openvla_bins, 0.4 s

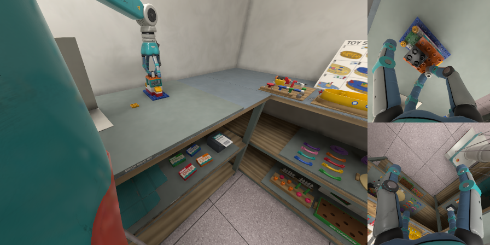R 521 56 -125, 0 83 56, -61 -44 65, 126, tips 0 -73 123, 72 0 123, 0 72 123, -72 0 123. L -154 -251 612, -2 82 57, 84 -30 46, 11, tips 0 11 124, 79 0 120, 0 -13 124, -79 0 120. Base. Head 52 34. Camera 275, 0 -82 -57

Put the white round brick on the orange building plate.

128 128 128 128 128 128 255 128 128 128 128 128 128 128 128 128 128 128 128 128 130 130 128 127 129 0 128 128 128 128 128 128 128 128 128 128 128 128 128 128 128 128 128
